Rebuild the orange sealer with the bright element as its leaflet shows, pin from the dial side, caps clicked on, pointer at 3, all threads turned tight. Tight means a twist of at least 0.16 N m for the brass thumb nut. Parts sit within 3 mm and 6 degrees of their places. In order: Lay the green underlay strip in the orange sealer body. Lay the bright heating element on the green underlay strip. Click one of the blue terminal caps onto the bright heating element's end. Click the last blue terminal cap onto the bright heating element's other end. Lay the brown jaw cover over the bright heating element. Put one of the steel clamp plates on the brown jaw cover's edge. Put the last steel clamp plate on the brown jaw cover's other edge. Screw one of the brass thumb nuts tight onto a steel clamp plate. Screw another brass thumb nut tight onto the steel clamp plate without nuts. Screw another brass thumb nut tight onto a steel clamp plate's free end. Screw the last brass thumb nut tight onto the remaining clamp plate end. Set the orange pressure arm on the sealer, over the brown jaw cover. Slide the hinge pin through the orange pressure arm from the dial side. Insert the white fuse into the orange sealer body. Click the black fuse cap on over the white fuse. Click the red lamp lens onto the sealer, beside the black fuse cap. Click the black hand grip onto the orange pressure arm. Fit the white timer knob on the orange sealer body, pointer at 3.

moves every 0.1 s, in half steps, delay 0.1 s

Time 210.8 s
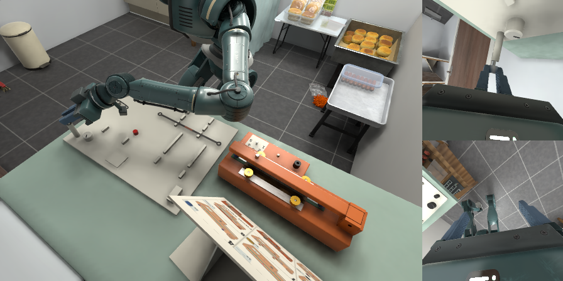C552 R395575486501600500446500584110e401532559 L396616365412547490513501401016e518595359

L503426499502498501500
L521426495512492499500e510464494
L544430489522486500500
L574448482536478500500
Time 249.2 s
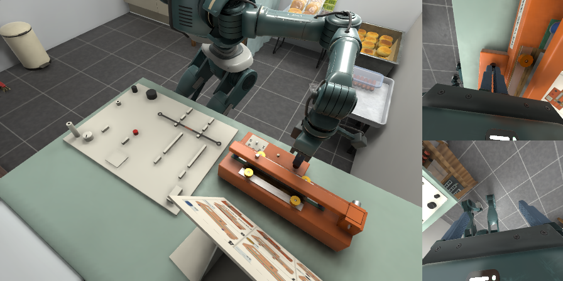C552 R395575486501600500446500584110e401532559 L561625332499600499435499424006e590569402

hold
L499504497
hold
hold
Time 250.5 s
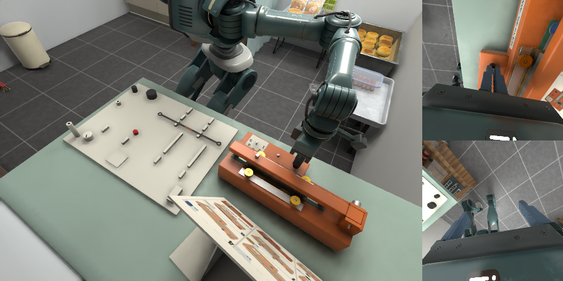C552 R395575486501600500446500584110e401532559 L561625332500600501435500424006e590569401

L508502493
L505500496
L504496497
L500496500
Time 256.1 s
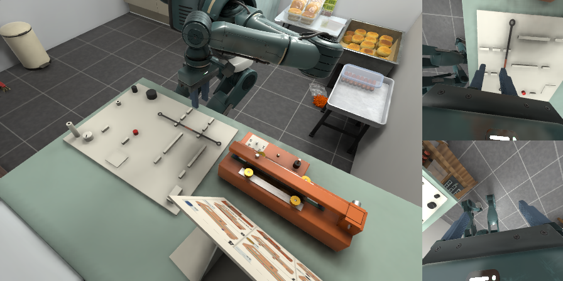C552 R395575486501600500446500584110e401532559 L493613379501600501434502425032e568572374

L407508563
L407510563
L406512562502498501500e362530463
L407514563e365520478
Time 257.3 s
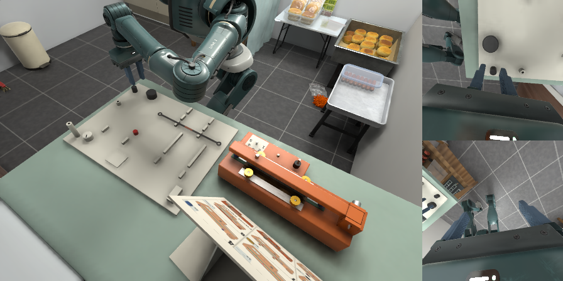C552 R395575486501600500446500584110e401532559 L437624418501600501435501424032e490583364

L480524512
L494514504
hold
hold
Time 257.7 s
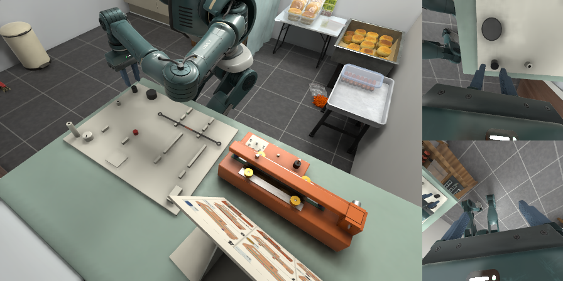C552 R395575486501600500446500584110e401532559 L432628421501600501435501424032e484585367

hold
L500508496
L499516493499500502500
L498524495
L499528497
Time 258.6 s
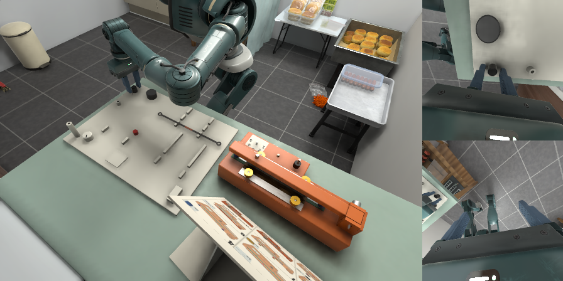C552 R395575486501600500446500584110e401532559 L432635419500600501434501424032e485589366

hold
L500500500500500500468
hold
hold
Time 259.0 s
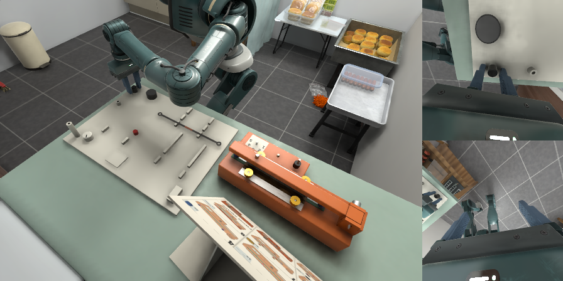C552 R395575486501600500446500584110e401532559 L432635419500600501434501424030e485589366

hold
hold
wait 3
L501488498
L506472496
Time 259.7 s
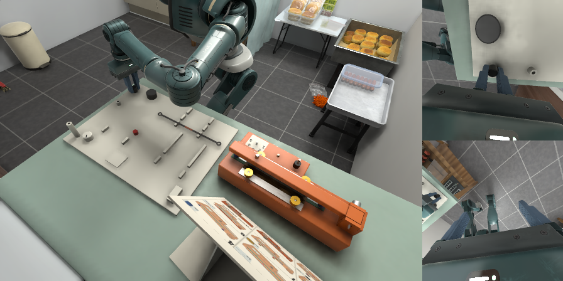C552 R395575486501600500446500584110e401532559 L432635419500600501434501424019e485589366

L523454485
L544446471
L563446456500502500500
L578454448
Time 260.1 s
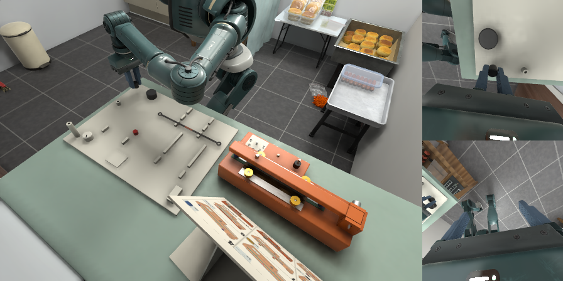C552 R395575486501600500446500584110e401532559 L437627416500600501434500424019e490585364

L585464443500502500500
L588470442500502500500
L589476440499502497500
L590478438e622480499
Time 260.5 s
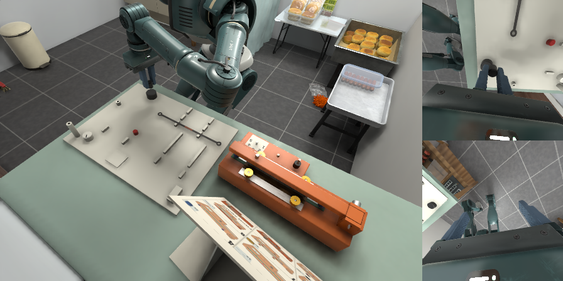C552 R395575486501600500446500584110e401532559 L454618405499600501433500426019e512581358

L588482437498502499500e630478510
L590484438
L593486437
L593488437
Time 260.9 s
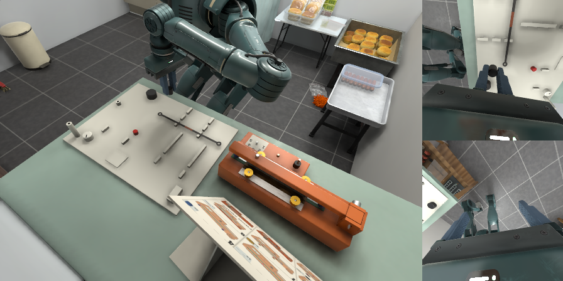C552 R395575486501600500446500584110e401532559 L473614392499600500432499426019e539577360

L592490439499502497500
L592490439
L592492439
L592494439498502499500
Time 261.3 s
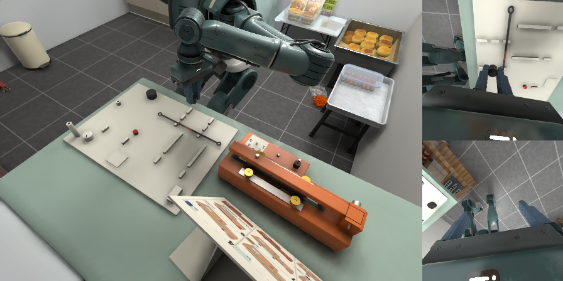C552 R395575486501600500446500584110e401532559 L492612379499600500432500427019e565574372

L591496441e571498572
L592496439
L592498439501502498500
L592500439503502499500
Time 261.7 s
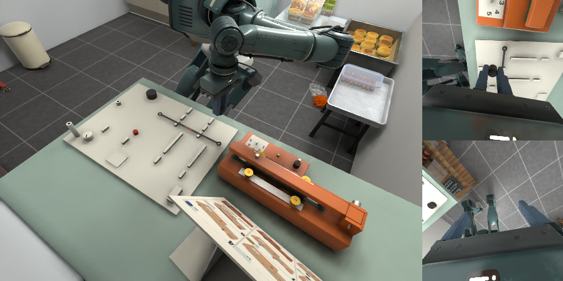C552 R395575486501600500446500584110e401532559 L511611366499600500431499428019e582573388

L592502439e530480551
L592502439
L591502441498502499500
L589504440
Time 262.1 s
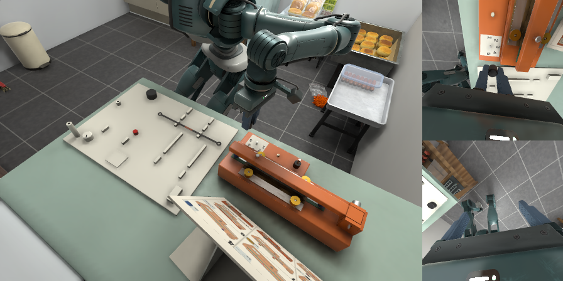C552 R395575486501600500446500584110e400532559 L530611352498600501431500428019e588569399

L589508440498502499500
L589512440498504499500e504506506
L584518444
L572520451
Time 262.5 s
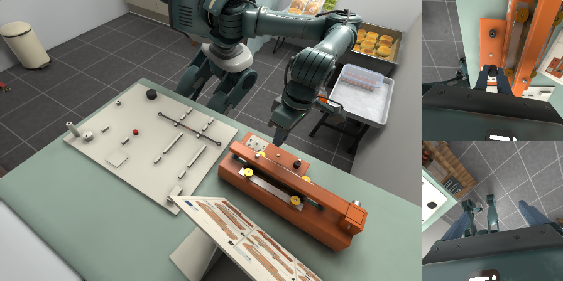C552 R395575486501600500446500584110e400532559 L549613339498600500429499429019e590569402

L549522466
L527520482
L508512493
hold
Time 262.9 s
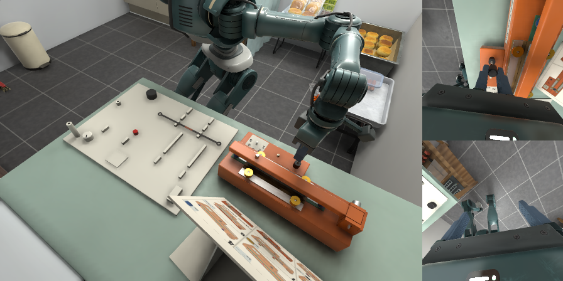C552 R395575486501600500446500584110e401532559 L561618332498600500429499430019e590569401

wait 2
L500500500
hold
L502502501
L501504503502498501500
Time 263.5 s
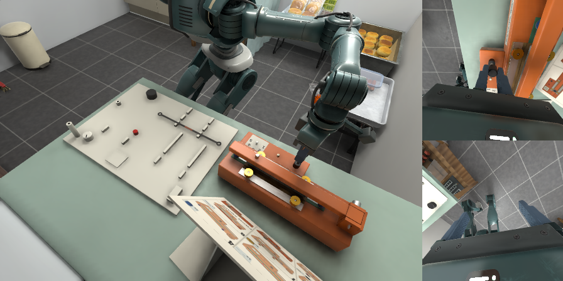C552 R395575486501600500446500584110e401532559 L561618332498600500429499430019e590570401

L501510503
L499518502
L500522500
L500524500
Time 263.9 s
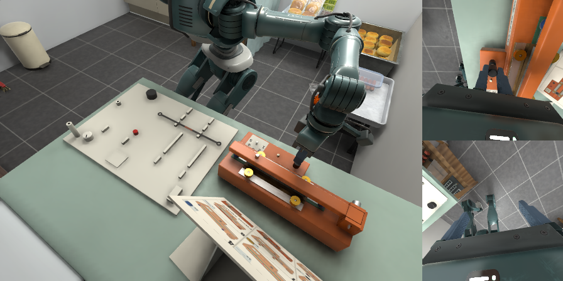C552 R395575486501600500446500584110e401532559 L561621332498600501430499429019e590570401

L500522500
L500522500
L500524500e503510504
L500528500502500501500
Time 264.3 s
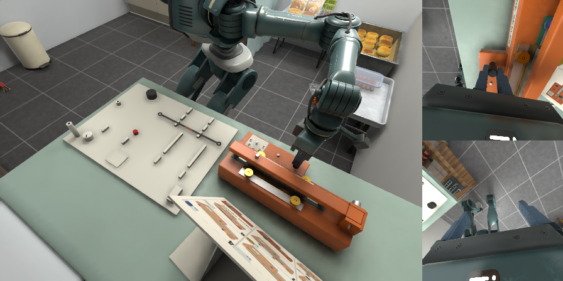C552 R395575486501600500446501584110e401532559 L561624332498600500430498429019e590570402

L500530500
hold
hold
hold
L498512499
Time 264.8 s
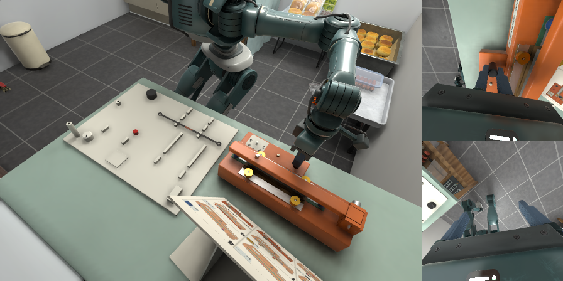C552 R395575486501600500446501584110e400531559 L561624332498600499430498429019e590571402

L500500500
L497498501
hold
hold
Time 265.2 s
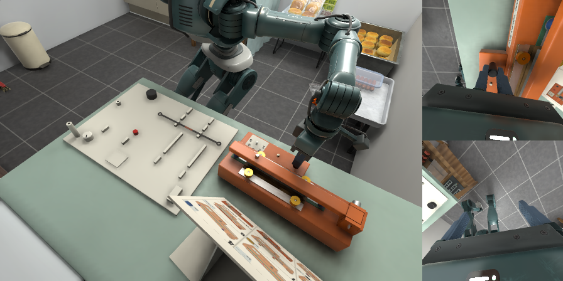C552 R395575486501600500446500584110e400532559 L561624332498600500430499429019e590571402

hold
L500496500500500500511
hold
L500498500
hold
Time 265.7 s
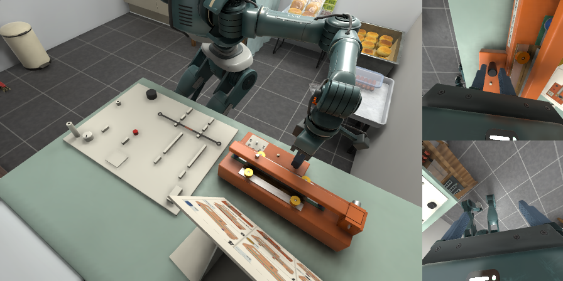C552 R395575486501600500446500584110e400531559 L561623332498600500430499429030e590570402

L500500500
L499488502
L496474503
L481456506500496500500
L461444511502492501500e493496487
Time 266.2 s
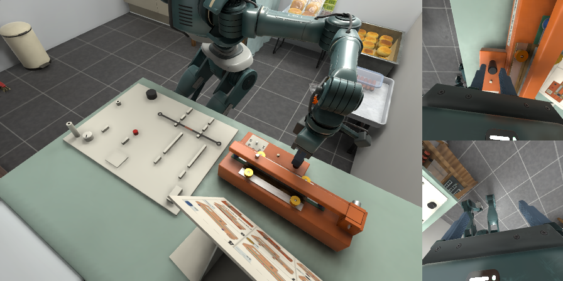C552 R395575486501600500446500584110e400531559 L561621332498600500430499429030e590570402

L433446517502486501500e492500485
L415456522500482500497e487490478
L404470525498478499500e484484474
L399480527500478500500
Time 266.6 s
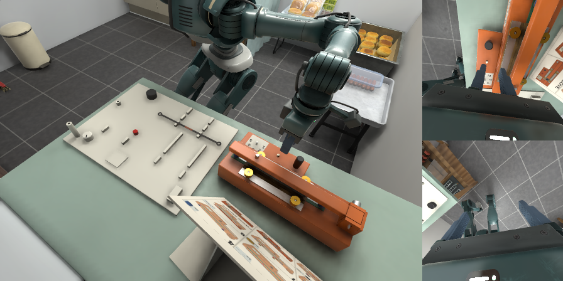C552 R395575486501600500446500584110e401532559 L548610336498600501437499423027e588568398

L399490527500478500500
L398496529502478501500
L399498531502478501500
L398500529500478500500
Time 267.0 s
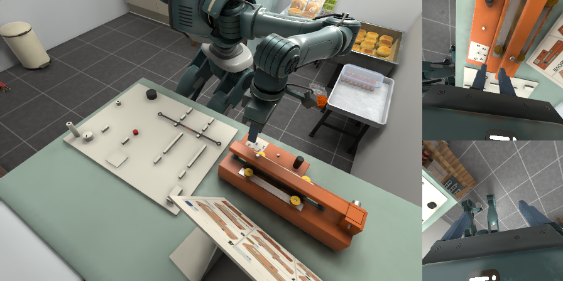C552 R395575486501600500446500584110e400532559 L527607342499600501450500413027e583567390

L398506529500478500500
L400508530501480503500
L398510529500478500500
L399512527500478500500
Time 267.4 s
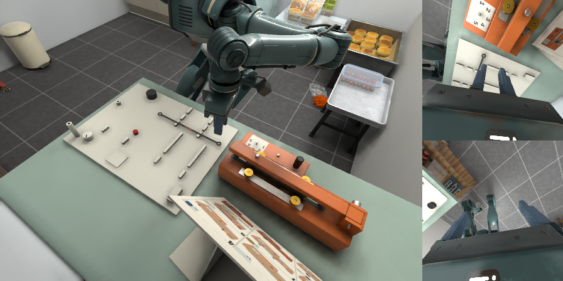C552 R395575486501600500446500584110e401532559 L506608349499600501464500407027e573569379

L398516529500478500500
L401516531500478500500
L401518531500478500500
L398524529499478502500
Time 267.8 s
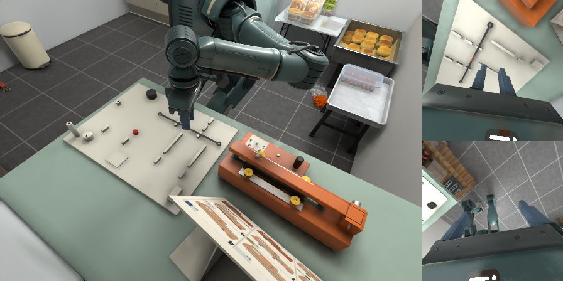C552 R395575486501600500446500584110e401532559 L485610355500600501479501402027e556576366

L401526528499478502500e408524469
L402528529502478501500
L405530528500480500500
L409538528500482500500
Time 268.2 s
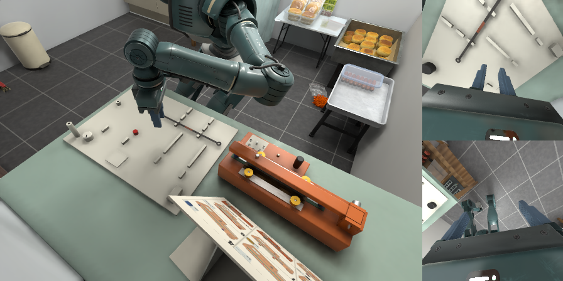C552 R395575486501600500446500584110e401532559 L464615361500600501495501400027e536582359

L418544524500484500500
L432546519500486500500
L458540512500490500500
L479530505
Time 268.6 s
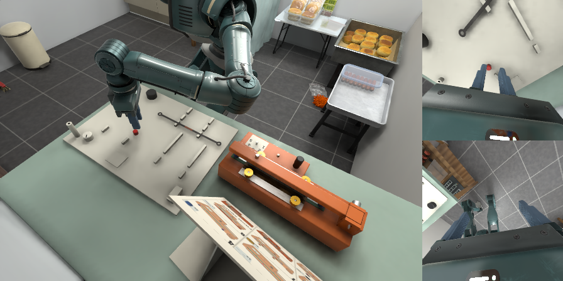C552 R395575486501600500446500584110e400532559 L446624366501600501507501400027e519587358

L495516502
L498504499499500502500
L500498500
hold
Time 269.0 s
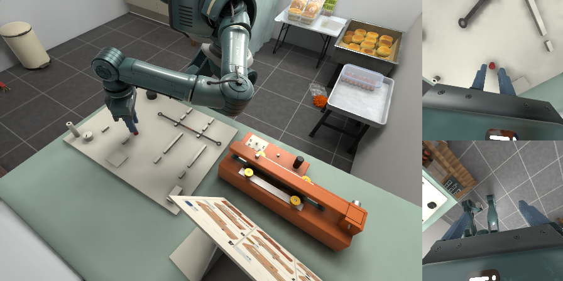C552 R395575486501600500446500584110e400532559 L444628367500600501509501400027e517589358

Re503510499 L500502500e498510499
L497508501
L495514502
L495520502
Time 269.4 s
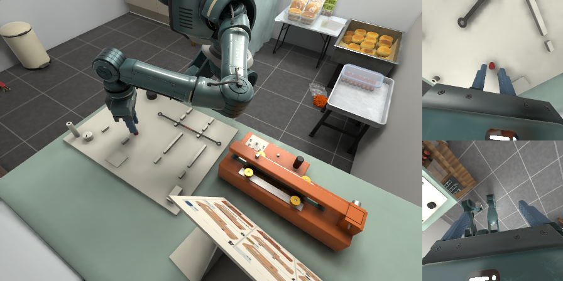C552 R395575486501600500446500584110e401533559 L443629367500600501509501400027e517591358

L499528502
L500526500
L500520500
L500512500
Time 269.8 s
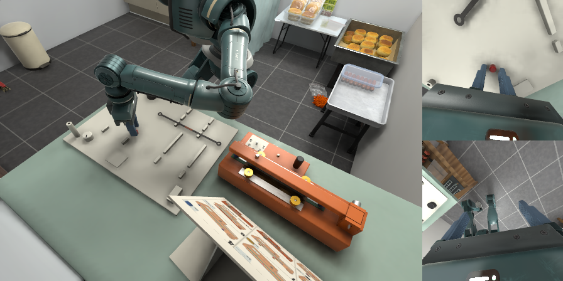C552 R395575486501600500446500584110e401533559 L443634367500600501509501400027e517592359

L500508500
hold
hold
L500500500499500502473
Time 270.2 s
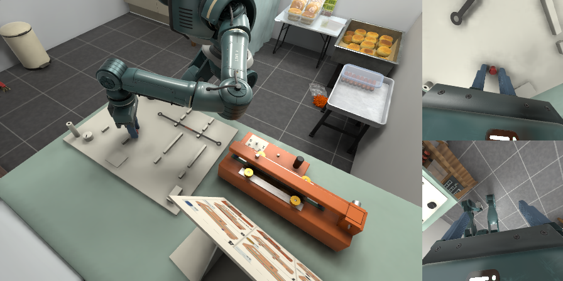C552 R395575486501600500446500584110e401533559 L443636367500600501509501400027e517593359

hold
hold
hold
hold
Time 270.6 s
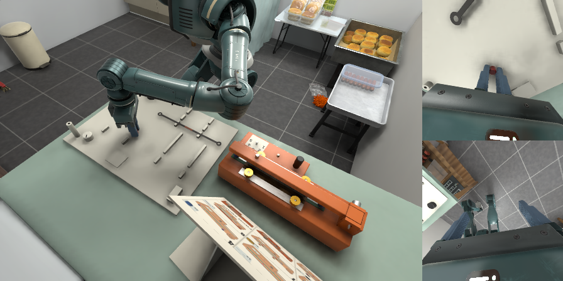C552 R395575486501600500446500584110e401533559 L443636367499600500509500400015e517593359

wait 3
L500486500
L504472500
L522452496500502500500
L544438489500506500500
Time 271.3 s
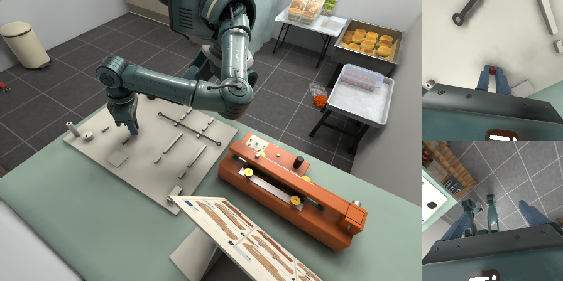C552 R395575486501600500446500584110e401533559 L443633367499600500509500400015e517592359

L565436482500508500500
L582442479501508498500
L592452477501510498500
L595458477501510498500
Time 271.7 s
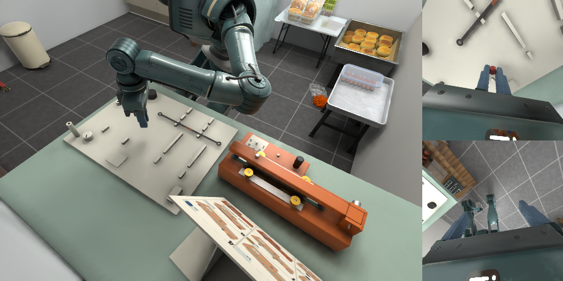C552 R395575486501600500446500584110e401533559 L456620364499600500504500400015e529586358

L598464476500510500500
L600468475500512500500
L603474474501512498500
L603478474501512498500
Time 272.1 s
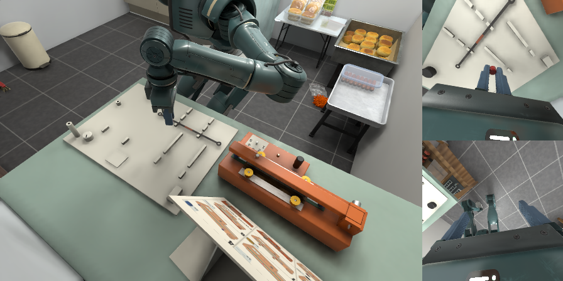C552 R395575486501600500446500584110e401533559 L477612359499600500496500400015e549580363

L603482474501512498500
L603486474500512500500
L605490475500512500500
L605492475500512500500e571480568
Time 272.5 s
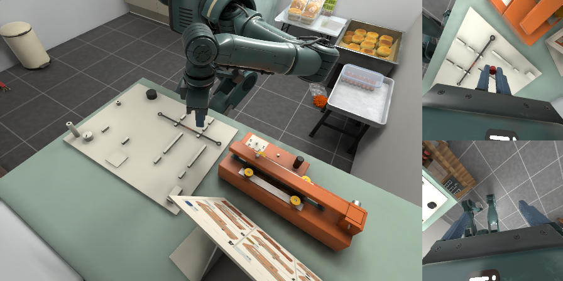C552 R395575486501600500446500584110e401533559 L498609353499600501487501401015e568573374

L603496474500512500500
L605502475500512500500
L604508477498512499500
L605514475498512499500
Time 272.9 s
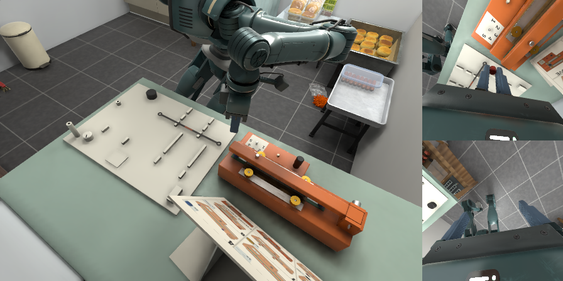C552 R395575486501600500446500584110e401533559 L520608348498600501479501402015e582568389

L602524476501510498500
L597536477501510498500e523504543
L577548481499508497500
L559556485498508499500
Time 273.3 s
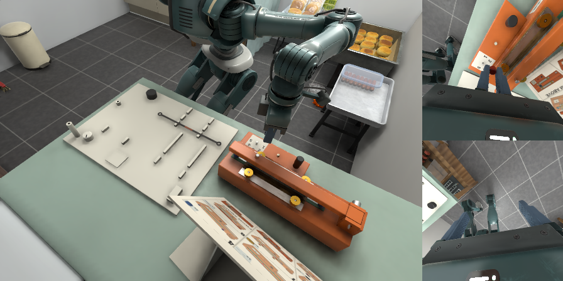C552 R395575486501600500446500584110e401533559 L542613342498600501471500404015e589567401

L533548492
L513534496
L503518499
hold
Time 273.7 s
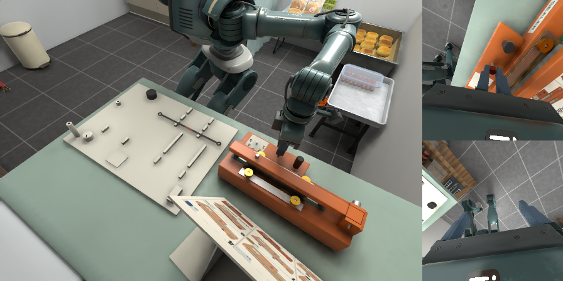C552 R395575486501600500446500584110e401533559 L550623340498600500468500405015e591568404

hold
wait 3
L498500499
hold
L498500499
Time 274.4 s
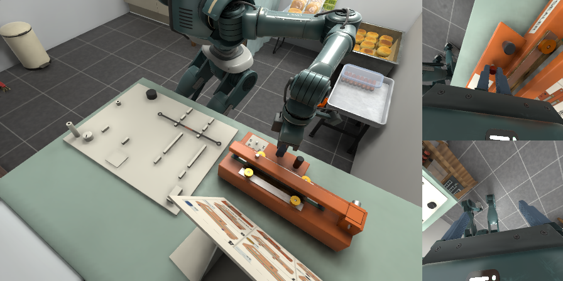C552 R395575486501600500446500584110e401533559 L550624340498600500468500405015e591568404

hold
hold
L502506501
L502512501
L502520501
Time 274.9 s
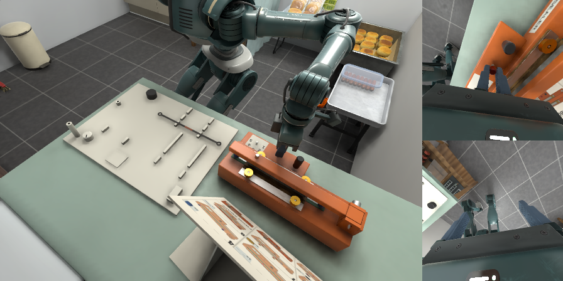C552 R395575486501600500446500584110e401533559 L550625340498600500468500405015e591568404

L500524500
L500526500
L500524500
L500524500e501510498
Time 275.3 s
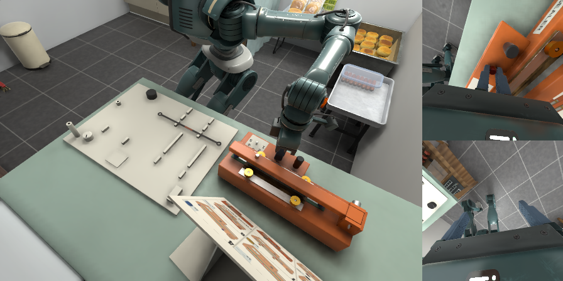C552 R395575486501600500446500584110e401533559 L550628340498600500468499405015e591568404

L500528500
hold
hold
hold
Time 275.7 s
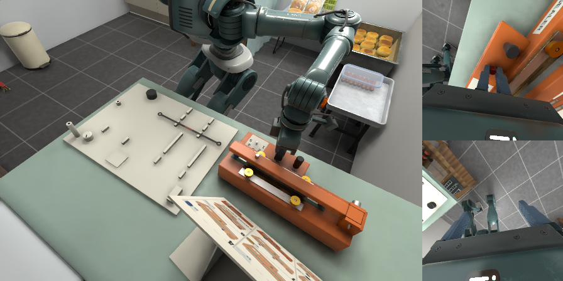C552 R395575486501600500446501584110e401533559 L550629340498600499468499405015e591569404

hold
L500512500
L500500500
L500496500
hold
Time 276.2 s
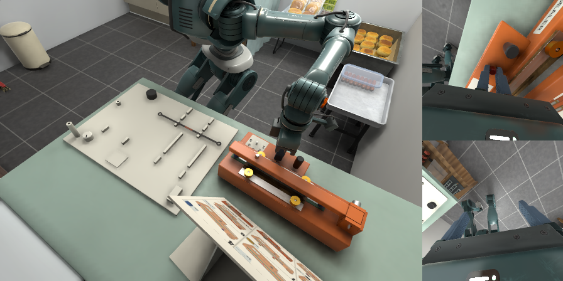C552 R395575486501600500446500584110e401533559 L550629340498600500468500405015e591569404

hold
hold
L500500500
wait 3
L500500500500500500511
hold
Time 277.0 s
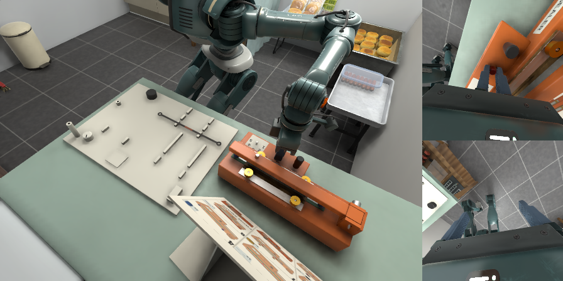C552 R395575486501600500446500584110e401533559 L550629340498600500468499405015e591569404

hold
hold
hold
L500490500
L499476502
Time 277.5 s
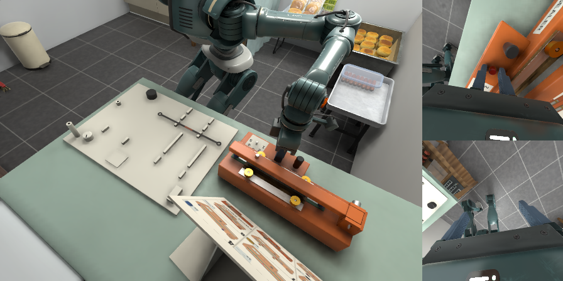C552 R395575486501600500446500584110e401533559 L550628340498600500468499405026e591569404

L492454507
L479434514
L456438529e500496500
L432454546500500500526e498500495
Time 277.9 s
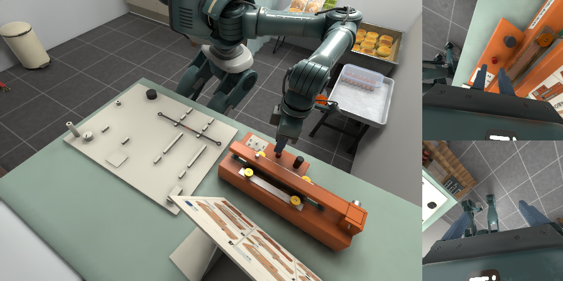C552 R395575486501600500446500584110e401533559 L547617342498600500468499405026e591567404

L417472557e495498488
L414482559500500500500e490500479
L414490559e489502474
L412494558e484502465
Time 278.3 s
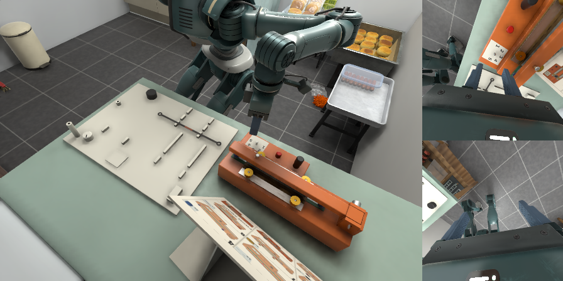C552 R395575486501600500446500584110e401533559 L530612355499600499468499405048e590567402

L411500560e474502453
L411502560e468510443
L410504562501500503500
L408504561
